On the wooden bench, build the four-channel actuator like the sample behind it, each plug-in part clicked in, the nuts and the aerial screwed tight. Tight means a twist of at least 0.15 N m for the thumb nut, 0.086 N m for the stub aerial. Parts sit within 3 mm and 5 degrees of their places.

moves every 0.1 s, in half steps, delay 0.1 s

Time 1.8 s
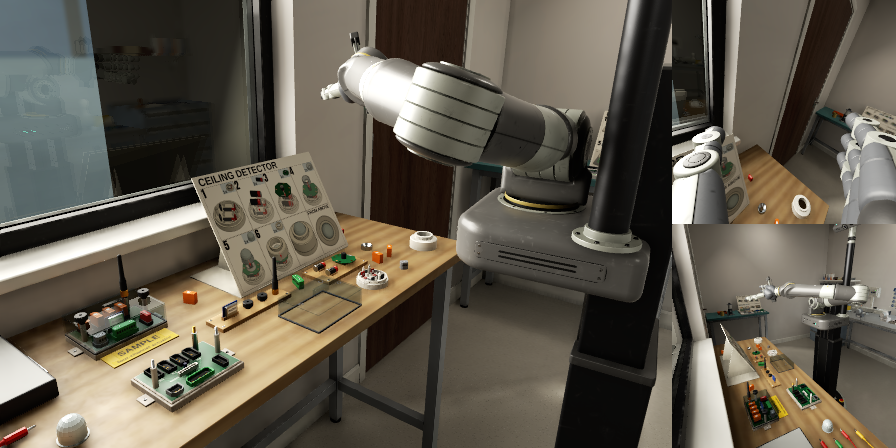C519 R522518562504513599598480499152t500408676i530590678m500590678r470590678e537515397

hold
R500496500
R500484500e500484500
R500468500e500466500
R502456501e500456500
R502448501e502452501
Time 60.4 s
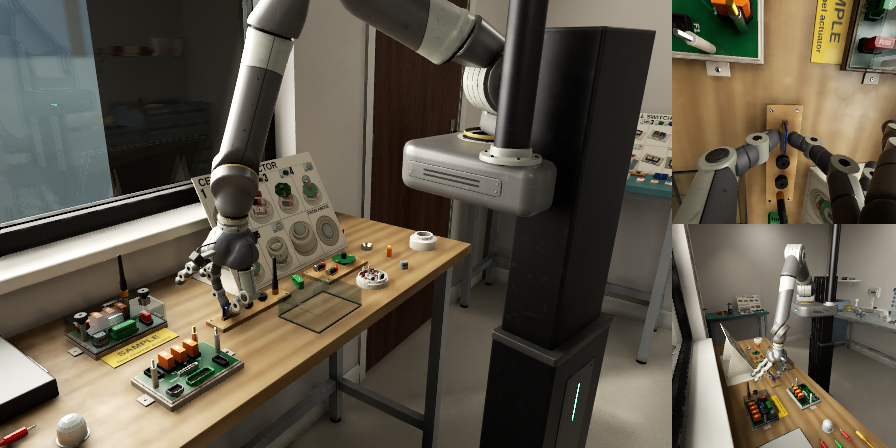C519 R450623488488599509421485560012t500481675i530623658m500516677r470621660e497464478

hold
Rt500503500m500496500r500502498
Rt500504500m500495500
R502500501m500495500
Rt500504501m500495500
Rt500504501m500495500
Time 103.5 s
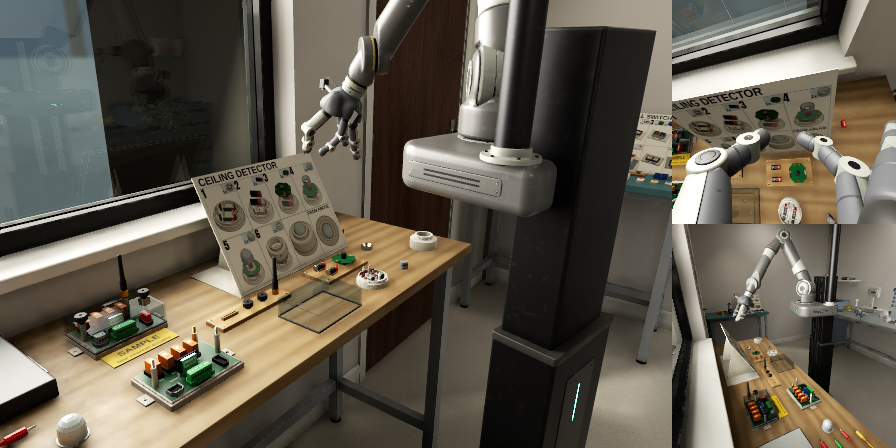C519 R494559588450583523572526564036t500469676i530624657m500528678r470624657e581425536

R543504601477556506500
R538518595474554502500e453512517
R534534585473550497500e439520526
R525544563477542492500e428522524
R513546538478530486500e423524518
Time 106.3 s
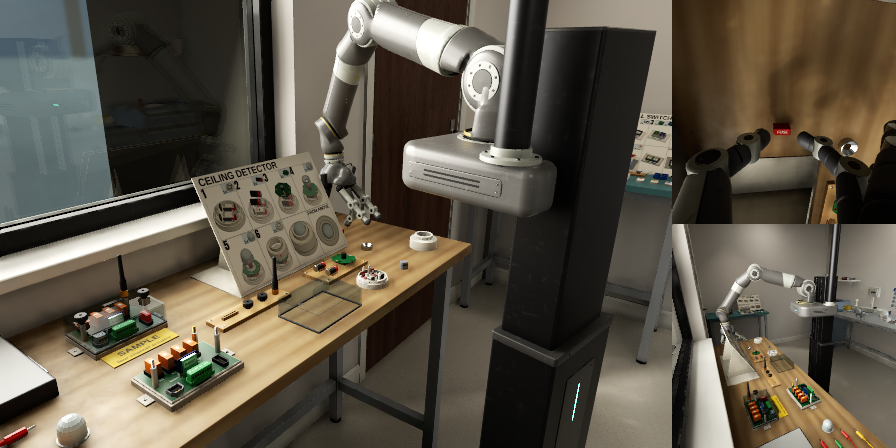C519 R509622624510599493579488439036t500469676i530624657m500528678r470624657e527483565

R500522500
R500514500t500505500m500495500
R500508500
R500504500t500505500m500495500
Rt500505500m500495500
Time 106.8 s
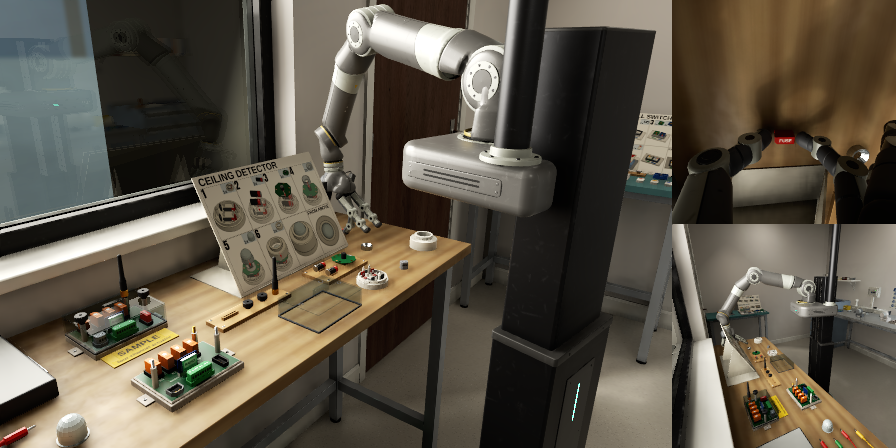C519 R509628624509599493579488439030t500472676i530624657m500525678r470624657e527487566

Rt500505500m500495500
Rt500501500m500499500
Rt500513495i500497502m500478491r500498502
Rt500526488i500494505m500460479r500495505
Rt500534482i500493506m500451469r500491508
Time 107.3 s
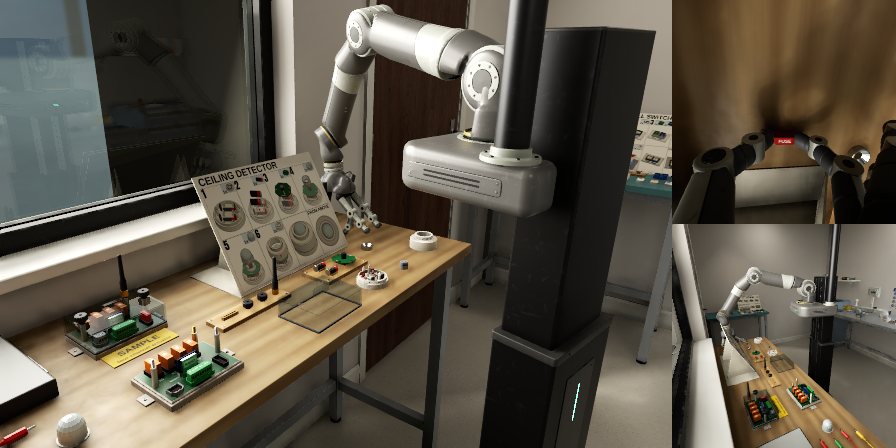C519 R509628624509599493579488439021t500476676i530623659m500521678r470624658e526487566

Rt500533483i500492506m500452470r500491507
Rt500533483i500492506m500451470r500492506
Ri500492506r500492506
Ri500492505r500492505
R500498500i500492505r500492505
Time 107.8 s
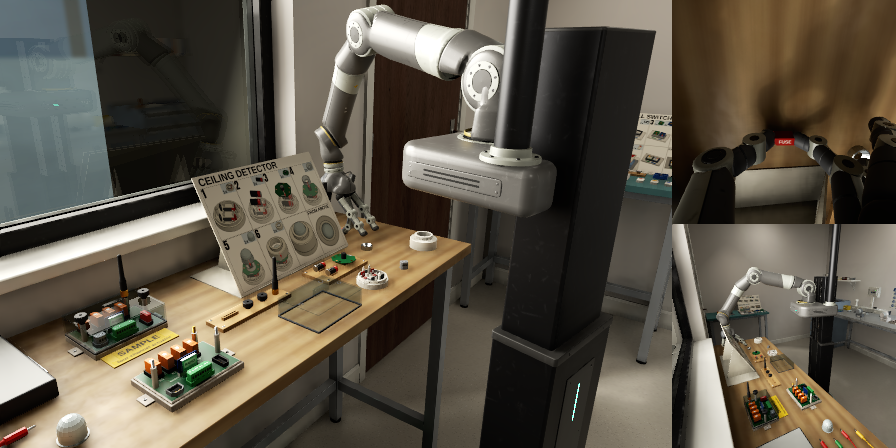C519 R509628624509599493579488439020t500477675i530612667m500520677r470611668e526487566

R500486500502498501500i500492505r500496503
R501468498504492505500i500492505r500495503
R502442497511474517500i500492504r500496502
R505426496520460528500i500495502r500501499
R506430494528460531500
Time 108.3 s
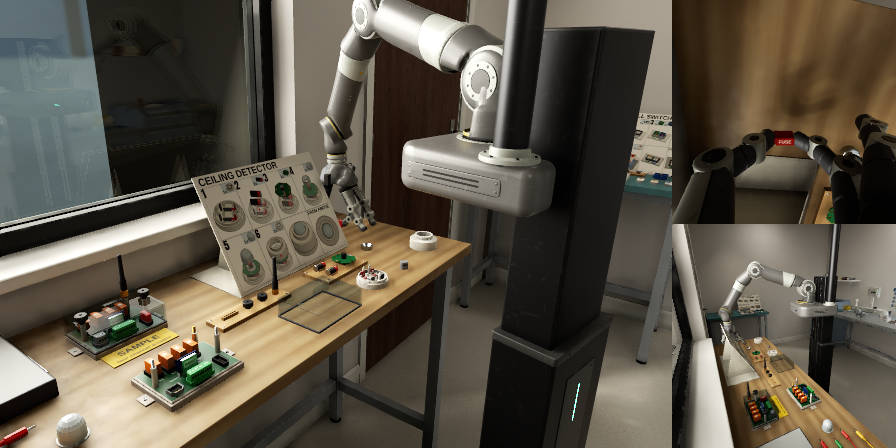C519 R508619624501600500587499450020t500477675i530599675m500520677r470599676e530478565

R504444493531462533500i500496501e597414502
R502454494530466530500e604438510
R502462497528472523500
R503470495524478518500
R502474497524478518500
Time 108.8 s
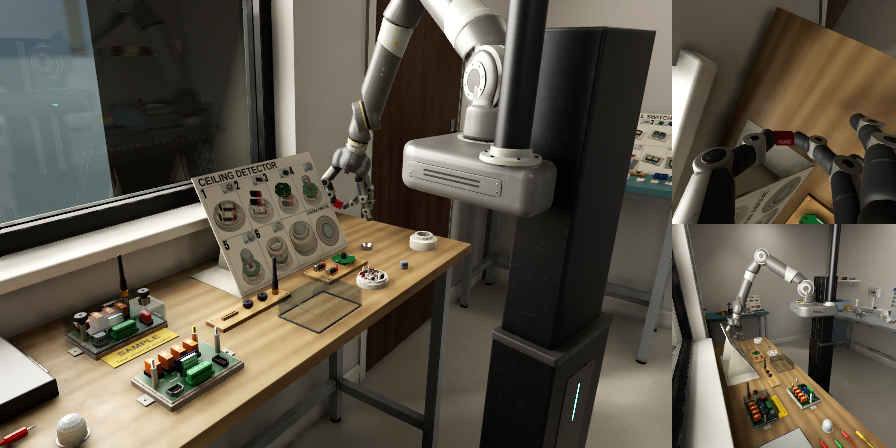C519 R509605623473593523594531485020t500477675i530594676m500520677r470603674e556456566

R502472497527476518500
R503468495530474516500
R502464494535470516500e629524516
R498458492540466515500
R499446490549458509500
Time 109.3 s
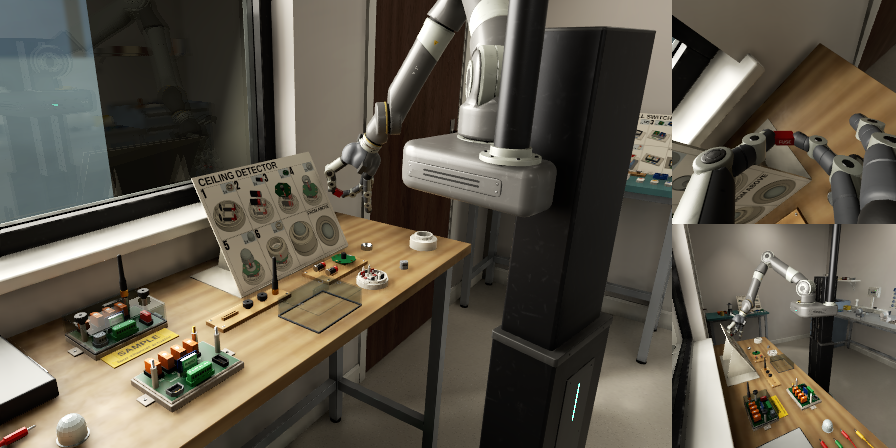C519 R509597622455581537589543515020t500478675i530594676m500520677r470603674e586457571

R497432483556448499500
R492426476554442483500
R490426472548440467500
R487432462541438457500
R482442452532438452500
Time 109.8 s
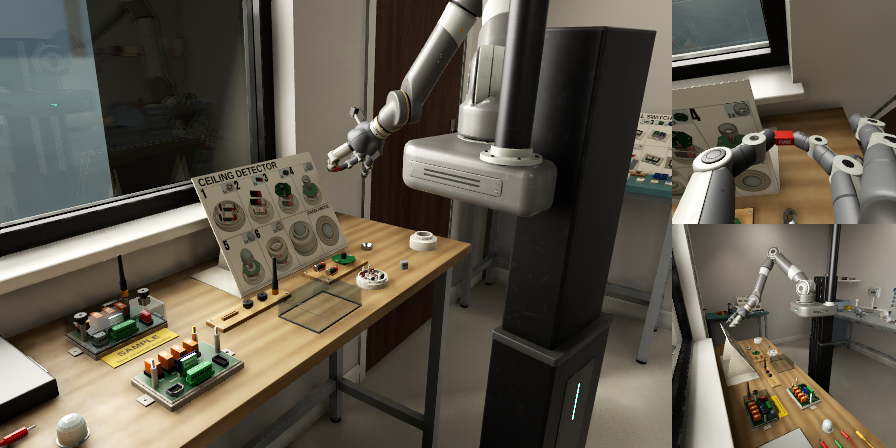C519 R507576616440567544565508576020t500478675i530594676m500520677r470603674e597449563

R481460446520440446500
R477478441509442443500
R475490437505440443500
R475496433503436445500
R475498430501434448500
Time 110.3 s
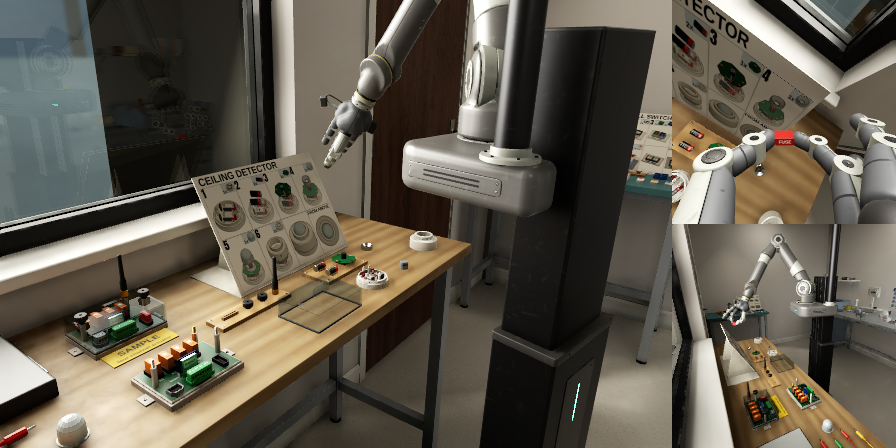C519 R502569599458587525506475597020t500478675i530594676m500520677r470603674e581431546

R471500428497432450500
R469500424495432453500
R467500416496434459500e458514515
R466500403498436470500
R464500392501442481500
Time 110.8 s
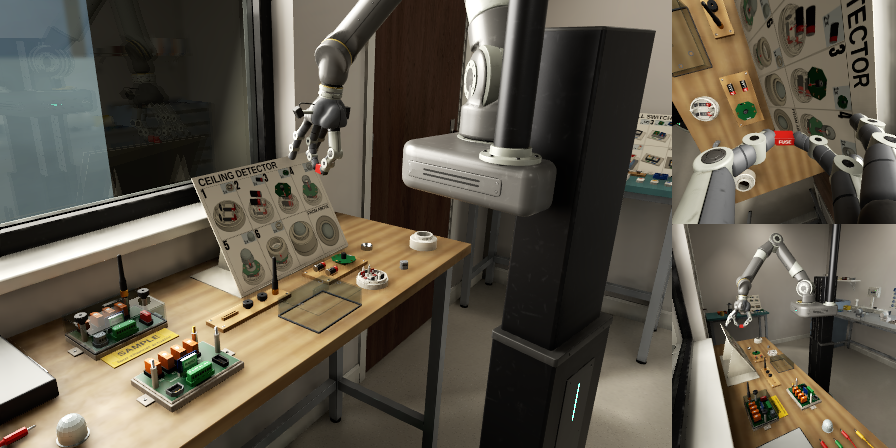C519 R494569577488599507439487578020t500478675i530594676m500520677r470603674e572432547

R463500383501462488500
R463500379501484496500
R461500378
R461500378e458492465
R463500376
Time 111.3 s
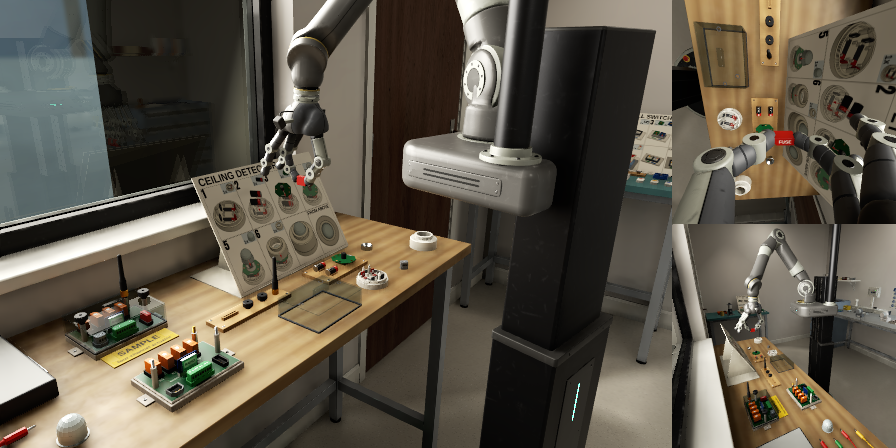C519 R484569544493600506421491561020t500478675i530594676m500520677r470603674e559429538

R463500376
R461498375
R463500376
R461500378e445510470
R461500378
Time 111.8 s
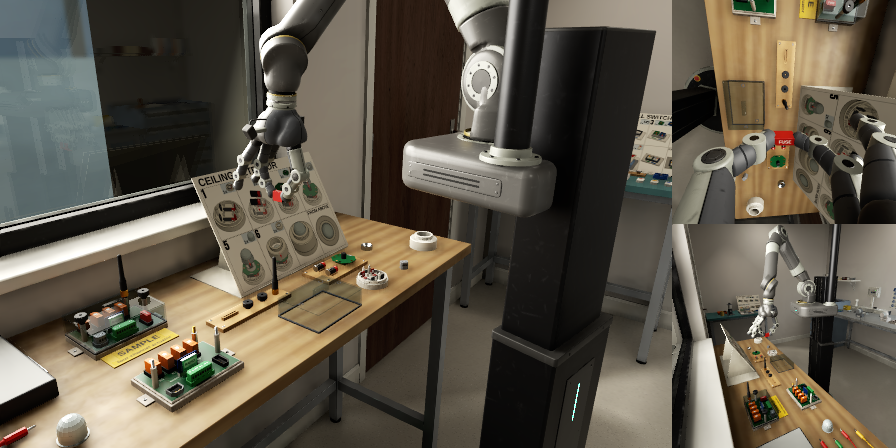C519 R474569510493600506421491561020t500478675i530594676m500520677r470603674e546428527

R461500378
R463500376
R461500375
R461502378e440528457
R462508381e436534455
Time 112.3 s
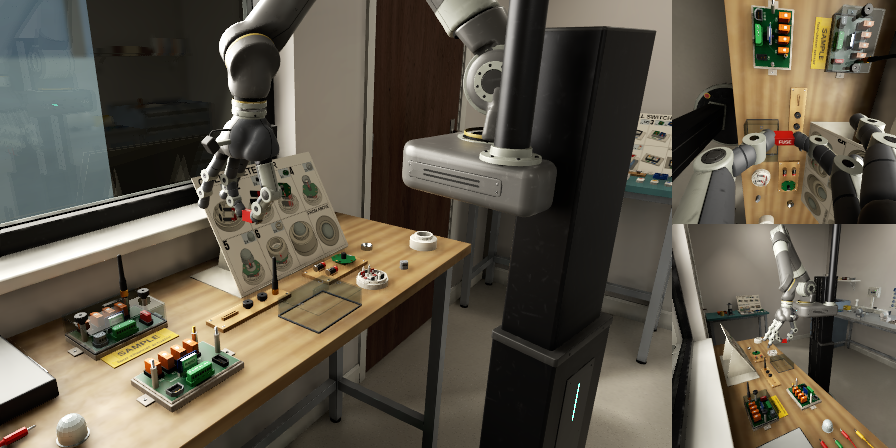C519 R463569476493600506421491561020t500478675i530594676m500520677r470603674e529433516

R464522385
R471556403
R479582428
R488560463
R498520492
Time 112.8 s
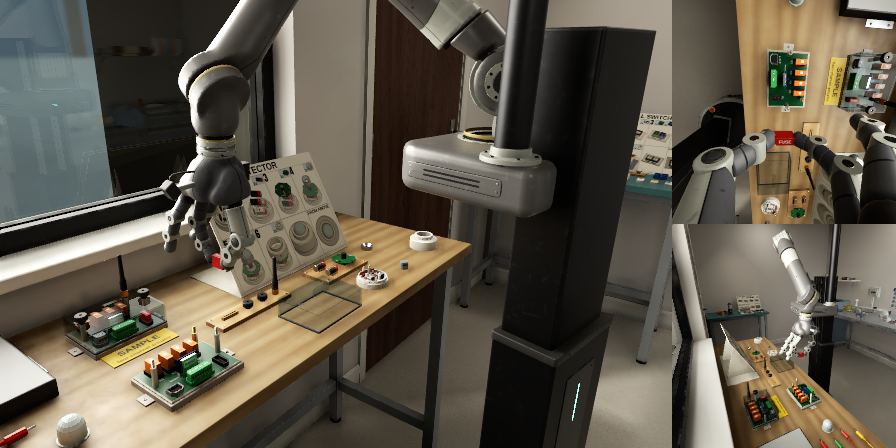C519 R456582450494600506421492561020t500478675i530594676m500520677r470603674e510446502

R502500504
R502498504
hold
hold
hold
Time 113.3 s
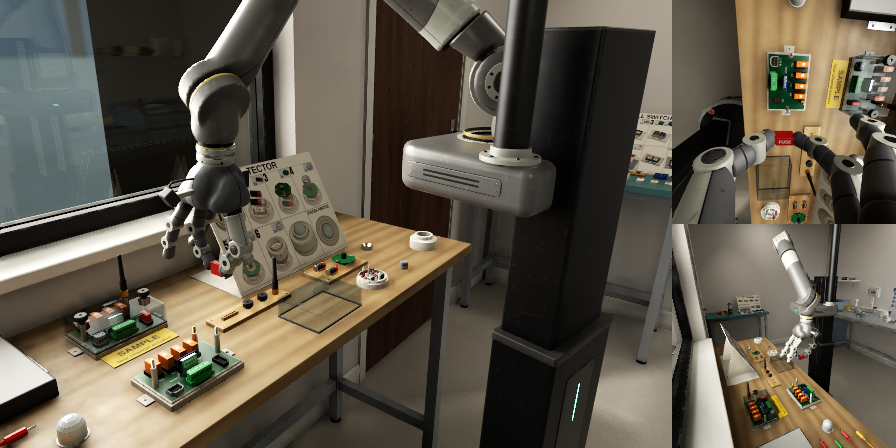C519 R455583450493600506421491561020t500478675i530594676m500520677r470603674e508447501

R500498500
hold
hold
hold
hold
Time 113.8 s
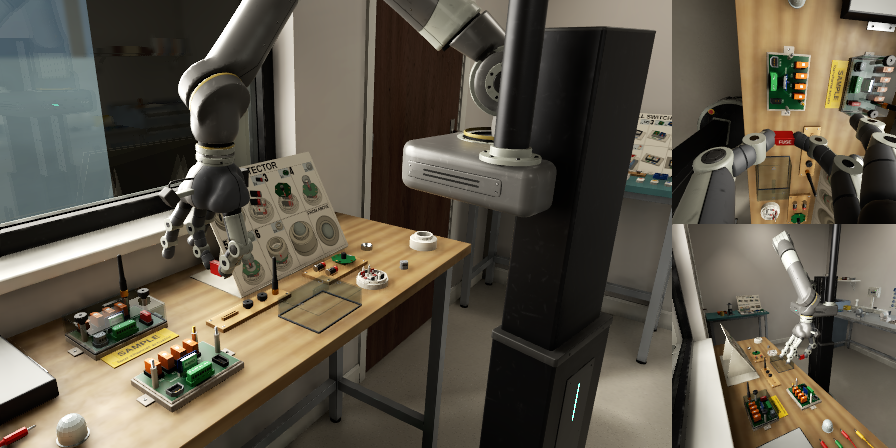C519 R455583449493600506421491561020t500478675i530594676m500520677r470603674e508447501

R497554491
R493610481e442572475
R493634481
R495626489
R503600495
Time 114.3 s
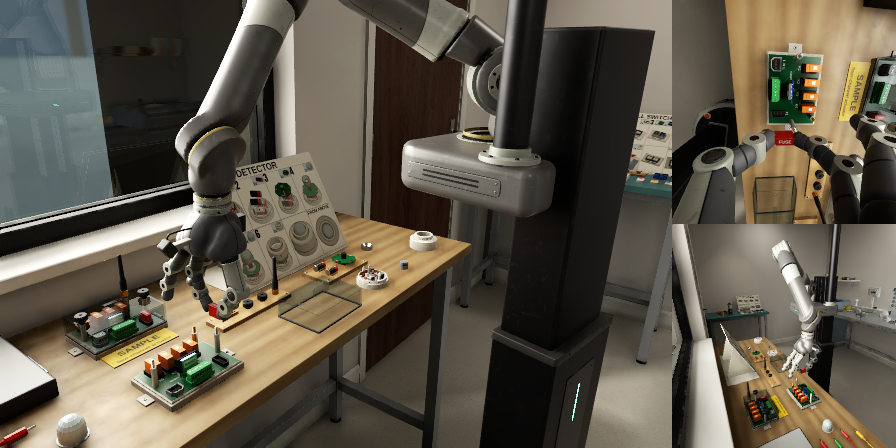C519 R454605446494600506421492561020t500478675i530594676m500520677r470603674e499460496

R506574499
R500546500
R499524502
R502508501
R503502499
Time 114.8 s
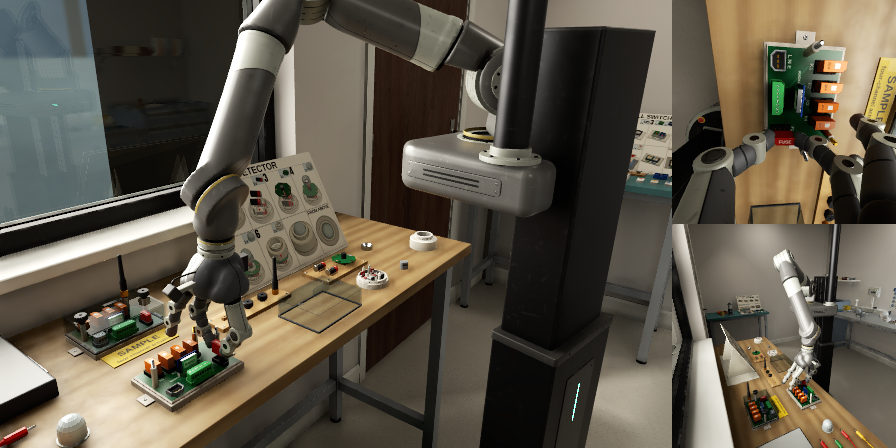C519 R454620446493600506421491561020t500478675i530594676m500520677r470603674e492472491

hold
hold
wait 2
R500500500
R500504500500498500500
R503510499
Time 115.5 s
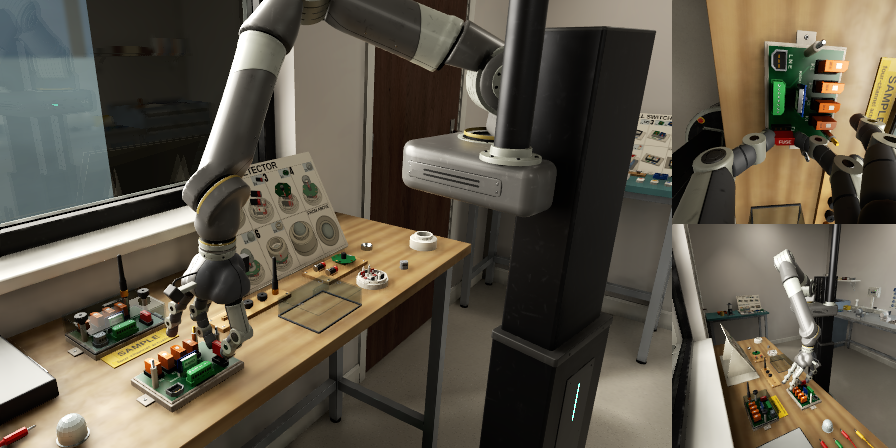C519 R454620446493600506421491561020t500478675i530594676m500520677r470603674e492472490

R503514499
R501514498
R500514500
R500514500e495512504
R499518502
